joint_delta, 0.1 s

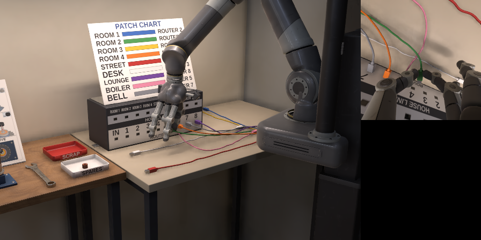R joints 9 25 26 117 -32 44 -80, 538 110 73, 8 -1 -100, -17 99 -2, 8, tips 0 -17 175, 30 95 176, 0 14 177, -30 95 176. Torso joints 773. Base. Camera -509 1372 604, 60 -75 -29, -78 -62 0

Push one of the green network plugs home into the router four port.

R453521456474497505636492t500524488i500500500m500465481r500500500 B500500500
